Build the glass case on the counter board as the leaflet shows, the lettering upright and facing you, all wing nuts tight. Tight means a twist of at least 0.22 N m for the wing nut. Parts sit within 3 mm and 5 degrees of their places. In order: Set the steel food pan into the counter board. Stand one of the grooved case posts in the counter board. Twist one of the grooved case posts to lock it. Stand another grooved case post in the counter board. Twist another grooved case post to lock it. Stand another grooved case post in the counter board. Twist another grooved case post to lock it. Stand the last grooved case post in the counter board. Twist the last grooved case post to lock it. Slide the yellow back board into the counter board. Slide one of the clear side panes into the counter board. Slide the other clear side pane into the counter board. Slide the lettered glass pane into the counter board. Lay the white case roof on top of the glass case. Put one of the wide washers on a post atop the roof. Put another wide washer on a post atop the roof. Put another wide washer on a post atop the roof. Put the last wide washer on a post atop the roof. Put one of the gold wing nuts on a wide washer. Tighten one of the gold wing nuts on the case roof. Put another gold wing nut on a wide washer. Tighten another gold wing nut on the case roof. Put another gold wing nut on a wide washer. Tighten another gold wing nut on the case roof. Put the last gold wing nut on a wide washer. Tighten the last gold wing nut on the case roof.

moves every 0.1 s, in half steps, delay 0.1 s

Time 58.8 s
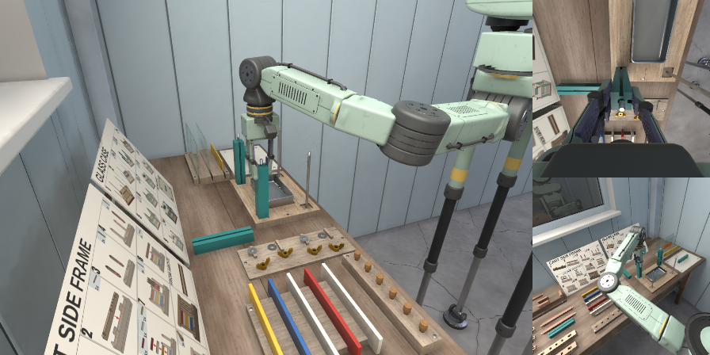C527 R497590442500600501594500535029e566546385

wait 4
R500498500
hold
R500500500
R500504500
R500506500
R500506500
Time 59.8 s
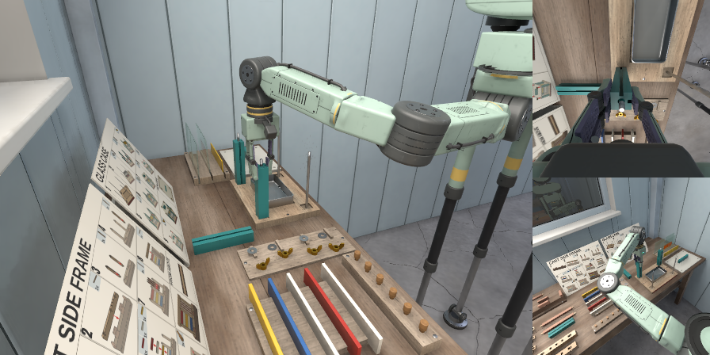C527 R497590442500600501594500535029e566546385

hold
hold
hold
R500502500498500501500
R500504500
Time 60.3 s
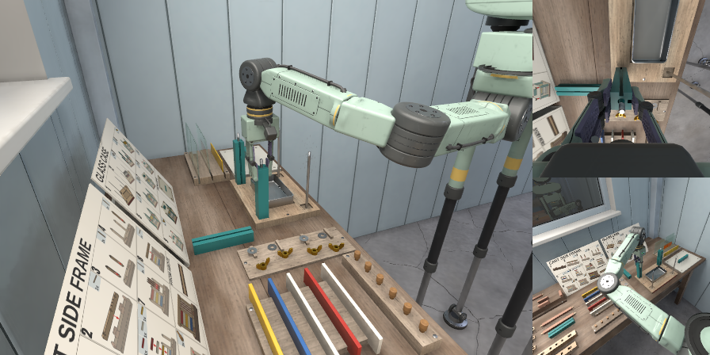C527 R497591442500600501594500535029e566547385

R499506498498500501500
R499506498498500501518
hold
hold
